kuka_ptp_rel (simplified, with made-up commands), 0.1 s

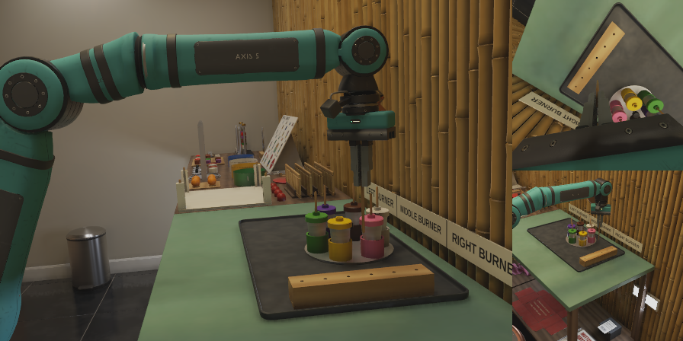R joints -17 16 75 0 89 -53, 786 227 1011, 0 0 -100, -94 34 0, 4. Base. Camera 806 -617 1168, -25 96 -15, 97 24 -6

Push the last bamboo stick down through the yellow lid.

PTP_REL {A1 -1.74, A2 0.07, A3 -0.50, A4 0.00, A5 0.43, A6 1.74}
GRIP(0.3)
